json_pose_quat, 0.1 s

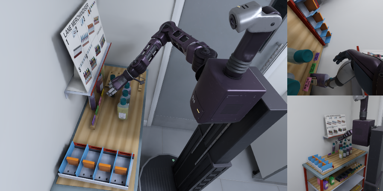R 462 -261 230, 48 -29 -83, 60 79 7, 57, tips 12 5 105, 20 74 105, 6 74 105, -8 34 55, -18 33 50. Base. Camera 447 432 954, -15 -66 -73, -99 10 12
{"arm": {"position": [0.462, -0.261, 0.230], "rotation": [0.285, 0.316, 0.903, -0.059], "gripper": 0.057, "thumb": [0.012, 0.005, 0.105], "index": [0.020, 0.074, 0.105], "middle": [0.006, 0.074, 0.105], "ring": [-0.008, 0.034, 0.055], "little": [-0.018, 0.033, 0.050]}, "base": [0.000, 0.000, 0.000]}

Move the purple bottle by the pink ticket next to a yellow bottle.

{"arm": {"position": [0.475, -0.268, 0.231], "rotation": [0.343, 0.279, 0.894, -0.071], "thumb": [0.012, 0.004, 0.105], "index": [0.020, 0.074, 0.106], "middle": [0.006, 0.075, 0.106]}}
